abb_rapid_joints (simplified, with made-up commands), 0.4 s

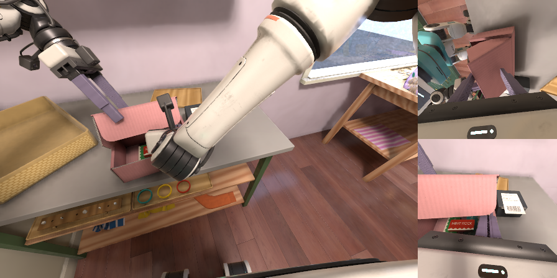R joints 127 -8 -127 114 -129 67 137, 509 50 111, 84 10 -53, 8 -100 -5, 3. L joints 111 35 -111 58 -37 99 -53, 507 193 187, -30 -48 -82, 91 12 -41, 77. Torso joints 288. Base. Camera 148 -10 437, 68 -8 -73, -11 -99 0
T_ROB_R: MoveAbsJ [126.6,-7.7,-126.8,114.4,-128.9,66.9,136.7], v10, fine, tool0;
T_ROB_R: g_MoveTo 2.7;
T_ROB_L: MoveAbsJ [110.9,35.1,-110.5,58.3,-37.2,98.6,-52.9], v10, fine, tool0;
T_ROB_L: g_MoveTo 76.6;
Set_torso [288.3];
Set_base [0.0,0.0,0.0];

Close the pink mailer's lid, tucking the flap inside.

T_ROB_R: MoveAbsJ [127.1,-8.3,-126.3,113.6,-126.7,66.6,134.1], v10, fine, tool0;
T_ROB_R: g_MoveTo 0.4;
T_ROB_L: MoveAbsJ [112.3,37.9,-110.6,64.1,-37.6,94.4,-48.4], v60, fine, tool0;
T_ROB_L: g_MoveTo 75.2;
